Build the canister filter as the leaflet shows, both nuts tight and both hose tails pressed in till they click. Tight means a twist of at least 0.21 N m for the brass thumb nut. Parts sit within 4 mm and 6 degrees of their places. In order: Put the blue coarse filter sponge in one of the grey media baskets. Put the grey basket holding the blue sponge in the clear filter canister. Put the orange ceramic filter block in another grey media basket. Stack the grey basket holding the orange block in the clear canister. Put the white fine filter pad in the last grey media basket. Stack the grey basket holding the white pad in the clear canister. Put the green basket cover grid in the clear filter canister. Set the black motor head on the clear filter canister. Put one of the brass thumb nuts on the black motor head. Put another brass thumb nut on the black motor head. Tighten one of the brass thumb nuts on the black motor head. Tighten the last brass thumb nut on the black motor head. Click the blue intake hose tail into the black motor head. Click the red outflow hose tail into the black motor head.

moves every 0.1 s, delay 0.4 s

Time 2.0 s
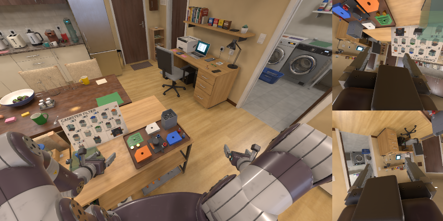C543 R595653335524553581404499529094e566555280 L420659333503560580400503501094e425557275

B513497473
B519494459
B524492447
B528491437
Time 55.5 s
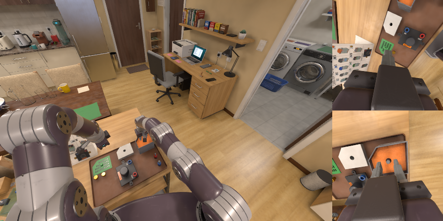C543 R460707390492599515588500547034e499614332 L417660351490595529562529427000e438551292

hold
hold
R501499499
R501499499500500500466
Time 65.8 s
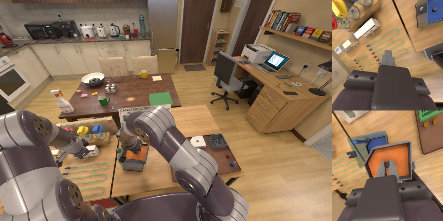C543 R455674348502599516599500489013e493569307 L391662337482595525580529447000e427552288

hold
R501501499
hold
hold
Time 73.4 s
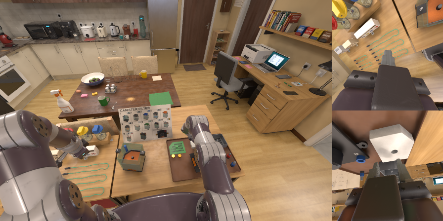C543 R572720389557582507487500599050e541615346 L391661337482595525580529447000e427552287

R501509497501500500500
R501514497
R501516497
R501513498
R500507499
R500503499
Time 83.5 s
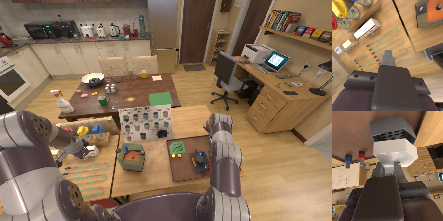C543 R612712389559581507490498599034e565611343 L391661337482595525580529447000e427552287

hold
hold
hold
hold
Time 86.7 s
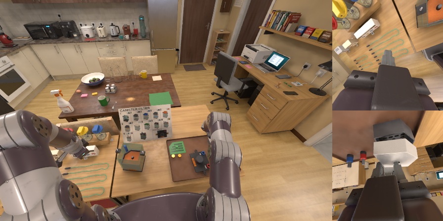C543 R607710387560580509489497599034e562607343 L391661337482595525580529447000e427552287

hold
R505500502498501497500
R509501504495502494500
R511503504493502493500
R511505504493502493500
R507506502496502495500
R503506501
R501504500500500499500
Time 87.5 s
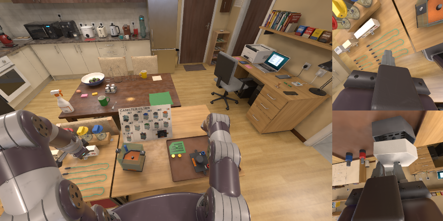C543 R609710389564577504491503600034e562613344 L391661337482595525580529447000e427552288

hold
R500500499
hold
hold
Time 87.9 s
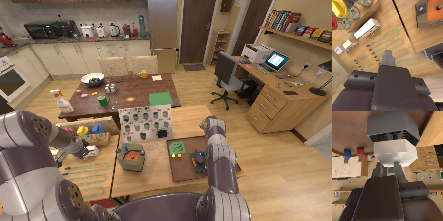C543 R612713390568573498493509599034e561620344 L391661337482595525580529447000e427552287

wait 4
R499502499
R499505499499500500500
R500506499
R500505499
R500503499
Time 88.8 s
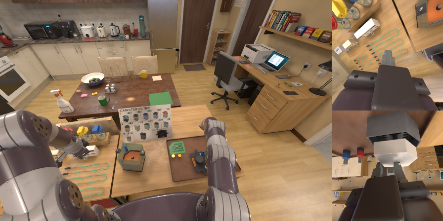C543 R612714390568573498493509599034e561621344 L391661337482595525580529447000e427552287

R500501499
R500500499
hold
hold
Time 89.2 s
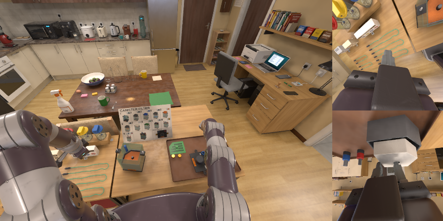C543 R612716390568573497493510599034e561625344 L391661337482595525580529447000e427552287

R500501499
R500504499
R500505498
R500504498
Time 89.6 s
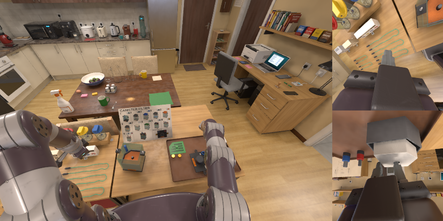C543 R612717390568573497493510599034e561626344 L391661337482595525580529447000e427552287

R500502499
hold
R500500499
hold
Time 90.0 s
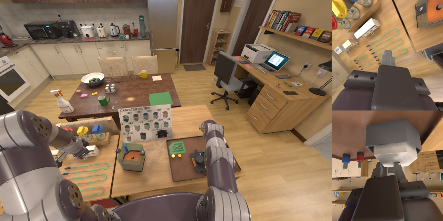C543 R612719390568573497493510599034e561627343 L391661337482595525580529447000e427552287

hold
hold
R500499499500500501510
R500499499500500501508
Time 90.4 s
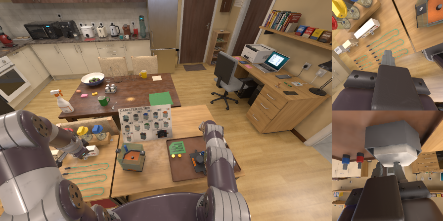C543 R612720390568573497493510599034e561628343 L391661337482595525580529447000e427552287

hold
hold
hold
hold
hold
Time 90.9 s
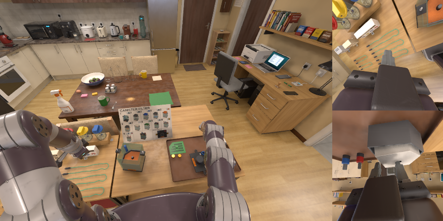C543 R612720390568574497493510599042e561628343 L391661337482595525580529447000e427552287

R500492500502500500500
R500487501505503502497
R499489502514511508500
R498496502523520514500
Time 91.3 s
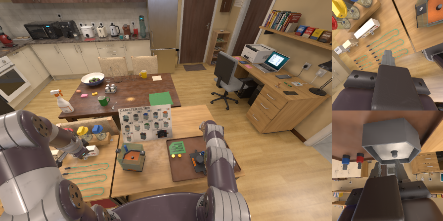C543 R612720390568574497493510599042e561628343 L391661337482595525580529447000e427552287

R497499502527525518500
R497500502526526520497
R497499502524527521500
R497499502523528522500
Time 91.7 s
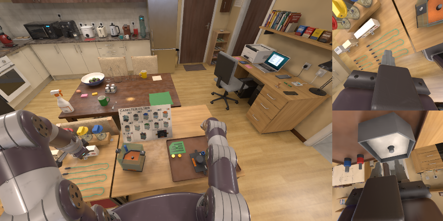C543 R612716391562578501503496600039e563622343 L391661337482595525580529447000e427552287

R496499502521529523500
R496499502518530524500
R496499502515530524500
R496498502513530524500
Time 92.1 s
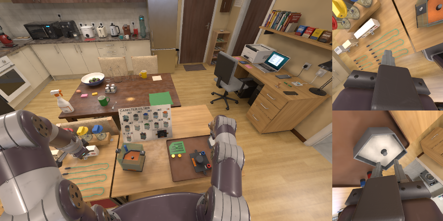C543 R610717392538591515552466578036e572611341 L391661337482595525580529447000e427552287

R496498502511529524500
R496498503509525524500
R497498503507518519500
R497498502505511512500
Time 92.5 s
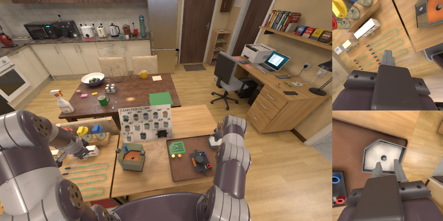C543 R609717393518595524586473543036e578609338 L391661337482595525580529447000e427552287

R498499500502505506500
hold
R499498499500500500500
hold
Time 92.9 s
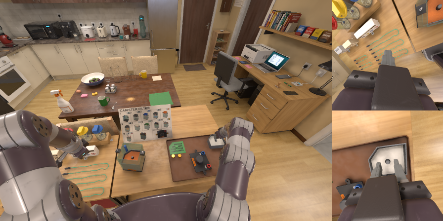C543 R608716395499594534600498509036e584610335 L391661337482595525580529447000e426552288

hold
hold
hold
hold
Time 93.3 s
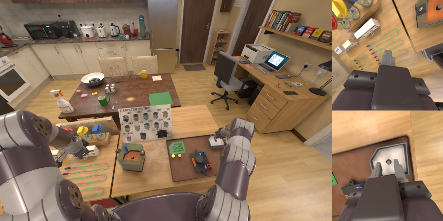C543 R607716395498594534600500507036e585610335 L391661337482595525580529447000e426552288

R501504499
R501510499500501500500
R501516498
R501517499
R500513499
R500507499
R499503499
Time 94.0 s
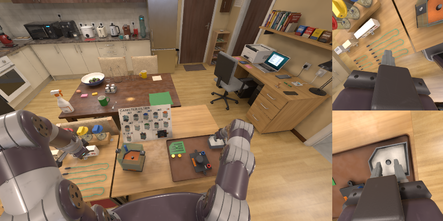C543 R608719395498594534600500507036e585612335 L391661337482595525580529447000e427552288

R499502499
hold
hold
R500498499500500500464
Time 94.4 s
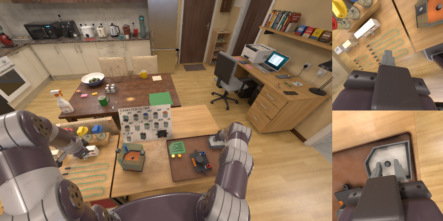C543 R608725395498594534600500506036e585619335 L391661337482595525580529447000e426552287

hold
hold
hold
hold
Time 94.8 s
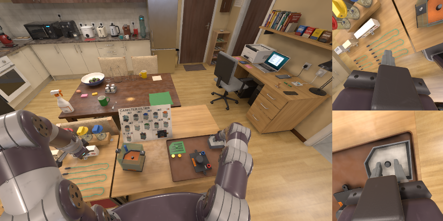C543 R608725395498594534600500506031e585619335 L391661337482595525580529447000e426552287

hold
R498491498
R494483496500499500500
R480476489495497501500
R464473480490494502500
R452474473484492502500
R445477469481490501500
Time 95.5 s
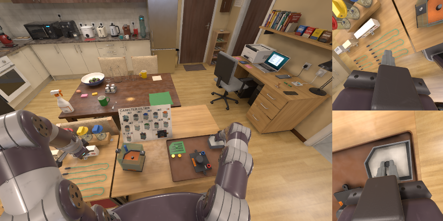C543 R608724395498594534600500506012e585618335 L391661337482595525580529447000e426552287

R445479470486490495500
R448481472494490489500
R456484477501491490500
R464486482505492493500
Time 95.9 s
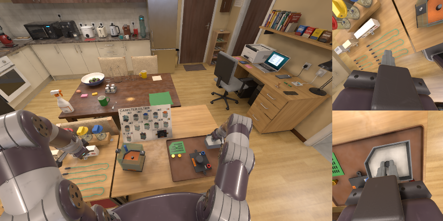C543 R592713387494598518599504515012e576599338 L391661337482595525580529447000e426552288

R469488486506493494500
R469488486505493494500
R467488484502492492500
R466488481500492488500
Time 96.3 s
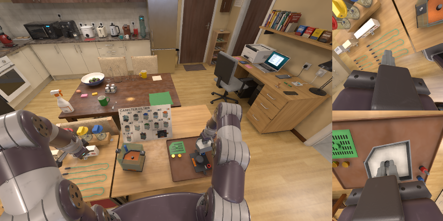C543 R574706378503599511596494527012e563588338 L391662337482595525580529447000e427552287

R463487479499493487500
R456484476500495489500e458490477
R450482474503499493500
R446482473505506500500
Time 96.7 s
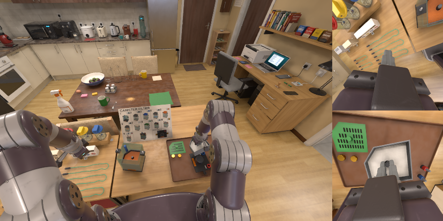C543 R560701372512598519591482537012e550581332 L391661337482595525580529447000e426552287

R444482472507511506500
R444482472507513509500
R444482473506512510500
R444483473505512510500
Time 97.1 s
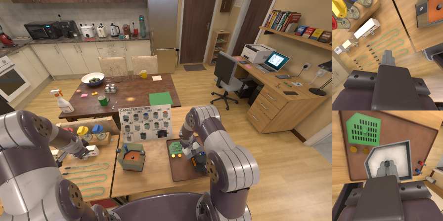C543 R542694364526594522584467542012e533578320 L391661337482595525580529447000e427552288

R444483473505512511500
R443482473504512511500
R445482473503512511500
R446482474502512512500
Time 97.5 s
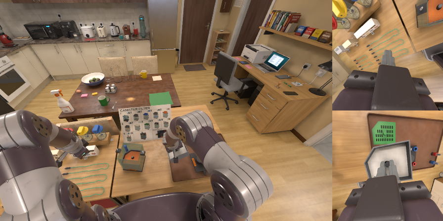C543 R517686354521593529593471524012e522572307 L391661337482595525580529447000e427552288

R452484476502511511500
R462487481501509509500
R471491485500507507500
R480493489499506505500
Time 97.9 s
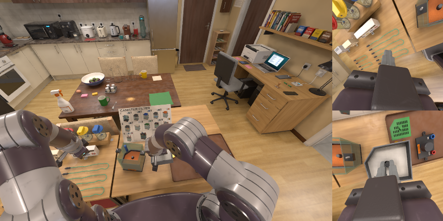C543 R490678342512593534599486503012e513567294 L391662337482595525580529447000e427552288

R488496493500504503500
R494497497
R499499498
hold
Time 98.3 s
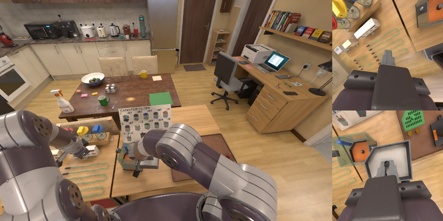C543 R474673335506594535600498491012e510567289 L391662337482595525580529447000e427552288

hold
hold
hold
R503499500
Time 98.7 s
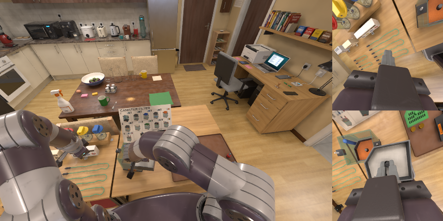C543 R472672334505594535599499488012e509567289 L392661337482595525580529447000e427552288

hold
hold
hold
hold
hold
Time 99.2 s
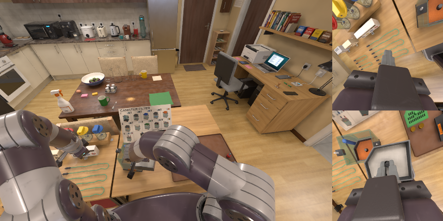C543 R472672334505594535599499488012e509567289 L391662337482595525580529447000e427552288

hold
R495499504
R488499509
R476499518
R464500527500499501500
R457502532499498501500
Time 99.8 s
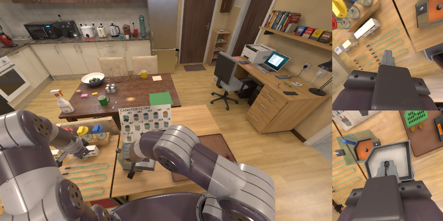C543 R471672335505594535599499489012e508567290 L391661337482595525580529447000e427552288

R456503532
R463507527
R473511520501499502500
R485511511
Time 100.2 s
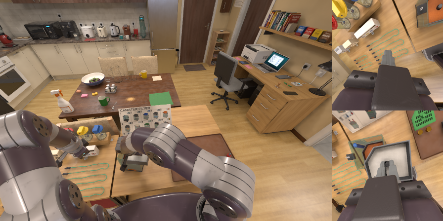C543 R458673346505594533599499489012e499574297 L391661337482595525580529447000e427552288

R495509504
R500506500
hold
hold
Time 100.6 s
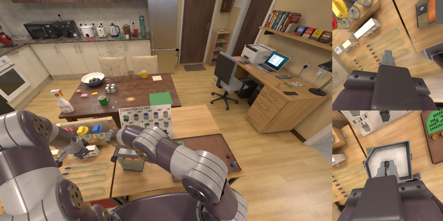C543 R446677355504594533600500490012e492584302 L392662337482595525580529447000e428552287

hold
hold
hold
hold
R502500499
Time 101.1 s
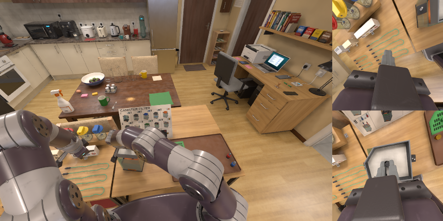C543 R445679355503594534600500491012e491586303 L392662337482595525580529447000e427552288

R502502499
R501504499
R501505499
R501506499
R501506499500500500500
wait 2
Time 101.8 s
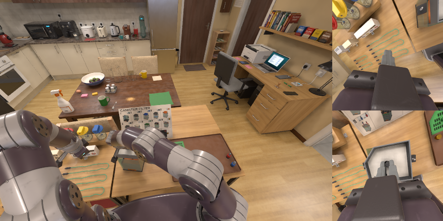C543 R445681355503594534600500491012e491587303 L392661337482595525580529447000e427552288

hold
R501494501
R501487500
R502484500
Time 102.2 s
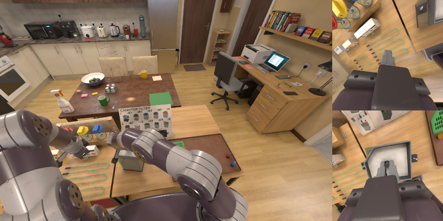C543 R445683355503594534600500491012e490588304 L392661338482595525580529447000e427552288

R502485499
hold
R501496499
hold
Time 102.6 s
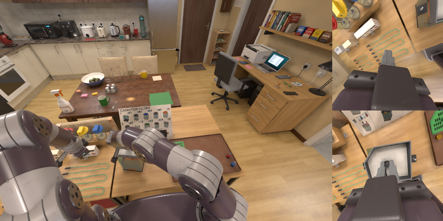C543 R445679355503594534600500491012e491585303 L392662337482595525580529447000e428552288

hold
R501501499498499500500
R501504499497499500500
R501505499497499500500
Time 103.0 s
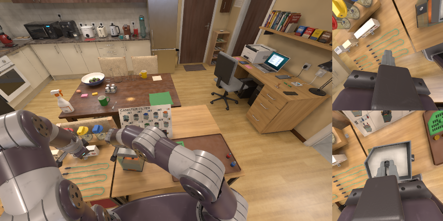C543 R445677355503594534600500491012e491584303 L392661337482595525580529447000e427552288

R501504499497499500500
hold
hold
hold
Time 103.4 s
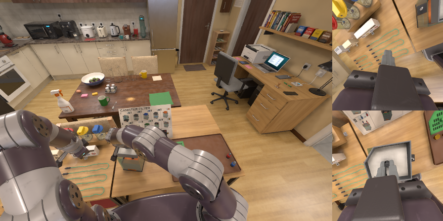C543 R445679355503595530600499492012e491585304 L392661337482595525580529447000e427552288

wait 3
R501501499498500500500
R502503499497500501500
R502504500
R502504499
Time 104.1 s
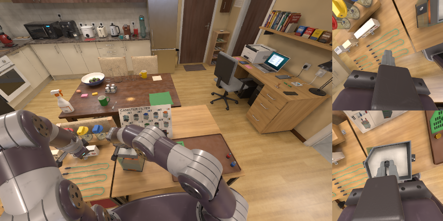C543 R445679355503596529600499492012e491586304 L392661337482595525580529447000e427552288

R501505499
R501506499
hold
hold
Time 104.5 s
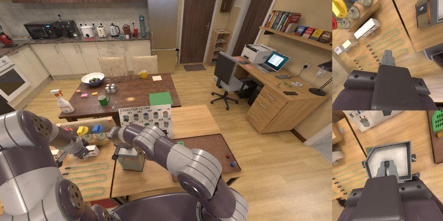C543 R445681355502597526600500492012e491587305 L392662337482595525580529447000e427552288

hold
R501494500
R501487500
R502484500
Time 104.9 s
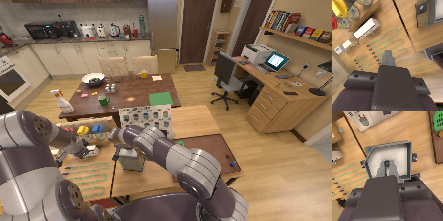C543 R445683355502596526600500492012e491588306 L392661338482595525580529447000e427552288

R502486499
R501491498
hold
hold
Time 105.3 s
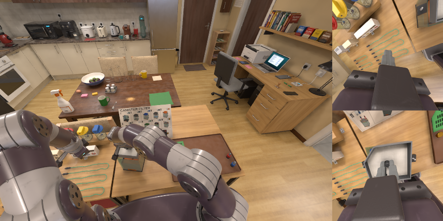C543 R445679355502596526600500492012e491586305 L392662337482595525580529447000e428552288

hold
R505492497499499500500
R511485492
R527485481499500500500
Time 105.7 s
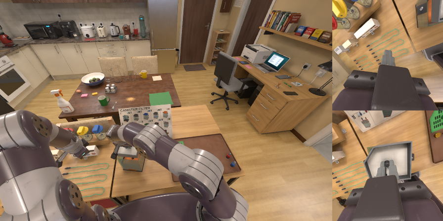C543 R445677355502596526600500492012e492584305 L392662337482595525580529447000e427552288

R542490471498500500500
R546495469497500499500
R540499472497500499500
R528501480
R518501488
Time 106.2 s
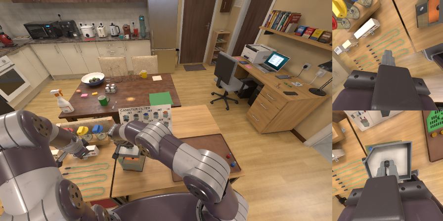C543 R453673350501597525600500493012e499574300 L392662337482595525580529447000e428552287

R509500494499500499500
hold
hold
hold
